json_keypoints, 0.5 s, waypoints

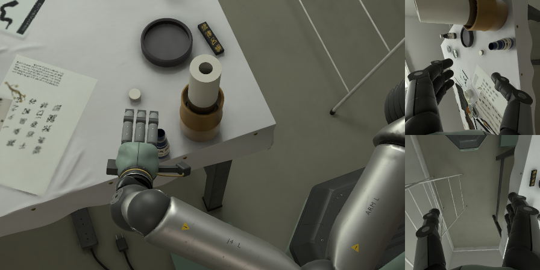R 559 23 1086, 0 0 -100, 0 100 0, 126, tips 0 -75 145, 23 74 147, 0 74 147, -23 74 147. L 283 665 963, 76 -28 -58, -52 28 -81, 73, tips 0 46 145, 23 -45 147, 0 -45 147, -23 -45 147. Camera -210 783 2094, 37 -19 -91, -36 -93 5
{"right": {"points": [559.0, 23.1, 1205.9, 558.7, -50.2, 1086.0, 558.7, 95.9, 1085.7], "thumb": [0.0, -75.3, 145.1], "index": [23.0, 73.6, 146.7], "middle": [0.0, 73.6, 146.7], "ring": [-23.0, 73.6, 146.7]}, "left": {"points": [191.7, 698.6, 1033.6, 259.0, 677.9, 925.8, 307.1, 651.7, 1001.1], "thumb": [0.0, 46.2, 145.1], "index": [23.0, -44.5, 146.7], "middle": [0.0, -44.5, 146.7], "ring": [-23.0, -44.5, 146.7]}}

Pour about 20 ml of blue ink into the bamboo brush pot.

{"right": {"points": [559.4, 23.1, 1205.6, 559.2, -50.1, 1085.7, 559.2, 96.0, 1085.5]}, "left": {"points": [174.3, 696.9, 982.9, 247.0, 646.4, 889.2, 299.4, 673.9, 962.3], "thumb": [0.0, 47.0, 145.2], "index": [23.0, -45.7, 146.9], "middle": [0.0, -45.7, 146.9], "ring": [-23.0, -45.7, 146.9]}}
